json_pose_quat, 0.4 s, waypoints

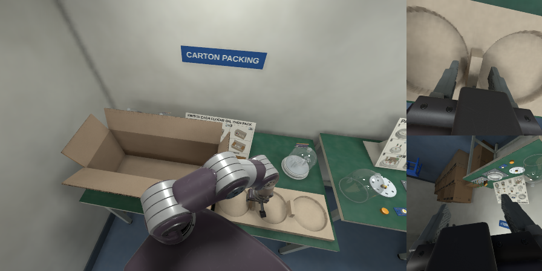R 211 -490 476, 64 -52 -57, 43 85 -29, 94. L 426 6 63, 12 6 -99, 42 -91 0, 56. Base. Head 35 52. Camera 3 41 1046, 50 35 -79, 57 -82 0
{"right": {"position": [0.211, -0.490, 0.476], "rotation": [0.401, 0.142, 0.875, -0.230], "gripper": 0.094}, "left": {"position": [0.426, 0.006, 0.063], "rotation": [0.016, -0.975, -0.212, -0.067], "gripper": 0.056}, "base": [0.000, 0.000, 0.000], "head": [0.609, 0.909]}

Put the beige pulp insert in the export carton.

{"right": {"rotation": [0.401, 0.142, 0.875, -0.231]}, "left": {"position": [0.427, 0.007, 0.053], "rotation": [0.015, -0.975, -0.211, -0.069]}, "head": [0.607, 0.909]}
